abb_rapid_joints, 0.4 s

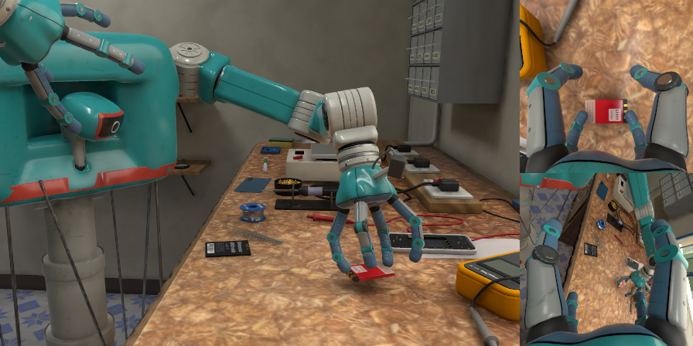R joints 64 40 -23 96 122 -90 43, 400 -81 304, -35 79 -50, 90 44 7, 126, tips 0 -73 123, 72 0 123, 0 72 123, -72 0 123. L joints 59 41 -46 79 -122 73 -23, 626 212 52, 43 -17 -89, 34 -88 34, 81, tips 0 46 123, 46 0 123, 0 -48 123, -48 0 123. Torso joints 526. Camera 990 -296 308, -75 62 -22, 64 77 -1
T_ROB_R: MoveAbsJ [63.7,39.6,-22.9,95.5,122.0,-89.8,43.1], vmax, fine, tool0;
T_ROB_R: g_MoveTo 126.1;
T_ROB_R: Set_thumb [0.0,-72.5,123.2];
T_ROB_R: Set_index [72.4,0.0,123.3];
T_ROB_R: Set_middle [0.0,72.4,123.3];
T_ROB_R: Set_ring [-72.4,0.0,123.3];
T_ROB_L: MoveAbsJ [59.2,40.6,-46.0,79.4,-121.7,73.4,-23.1], vmax, fine, tool0;
T_ROB_L: g_MoveTo 80.7;
T_ROB_L: Set_thumb [0.0,46.2,123.4];
T_ROB_L: Set_index [46.0,0.0,123.2];
T_ROB_L: Set_middle [0.0,-48.0,123.3];
T_ROB_L: Set_ring [-47.6,0.0,123.4];
Set_torso [526.0];

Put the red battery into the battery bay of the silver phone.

T_ROB_R: MoveAbsJ [63.5,39.6,-22.9,95.6,122.0,-89.7,43.0], vmax, fine, tool0;
T_ROB_L: MoveAbsJ [57.8,39.7,-44.8,82.1,-129.9,78.5,-6.7], vmax, fine, tool0;
T_ROB_L: g_MoveTo 65.5;
T_ROB_L: Set_thumb [0.0,46.3,123.4];
T_ROB_L: Set_index [46.3,0.0,123.2];
T_ROB_L: Set_middle [0.0,-41.3,122.6];
T_ROB_L: Set_ring [-41.3,0.0,123.3];
Set_torso [527.4];
